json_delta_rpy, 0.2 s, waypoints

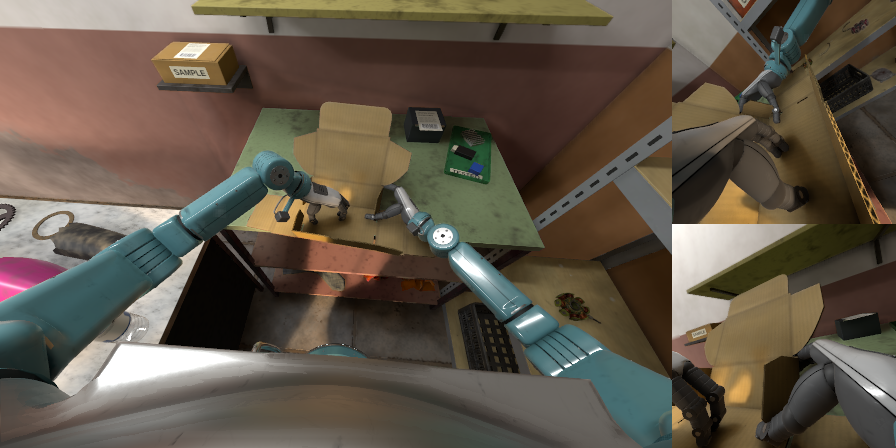R 555 -70 828, 25 86 -44, 95 -14 27, 79, tips 14 1 124, 21 94 125, 4 95 125. L 494 53 817, 2 0 -100, -29 96 -1, 58, tips 16 -11 124, 21 -84 126, 4 -84 126. Base. Head 4 57. Camera 140 4 1339, 54 4 -84, 7 -100 0

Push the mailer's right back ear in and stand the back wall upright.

{"right": {"position": {"x": 2.1, "y": -1.1, "z": -4.4}, "rotation": {"roll": -2.1, "pitch": -1.3, "yaw": 0.5}, "grip": 0.87, "thumb": {"thumb_x": -19.0, "thumb_y": -3.4, "thumb_z": -3.9}, "index": {"index_x": 3.0, "index_y": 2.1, "index_z": -0.6}, "middle": {"middle_x": -0.4, "middle_y": -0.6, "middle_z": -0.2}}, "left": {"position": {"x": -6.5, "y": 2.7, "z": -17.0}, "rotation": {"roll": 0.3, "pitch": 1.2, "yaw": 0.0}, "grip": 0.63, "thumb": {"thumb_x": 6.0, "thumb_y": 3.0, "thumb_z": 0.0}, "index": {"index_x": 0.0, "index_y": 0.0, "index_z": -1.0}, "middle": {"middle_x": 2.0, "middle_y": 0.0, "middle_z": 0.0}}, "base": {"forward": 0.1, "left": -0.1, "turn_left": 0.0}}
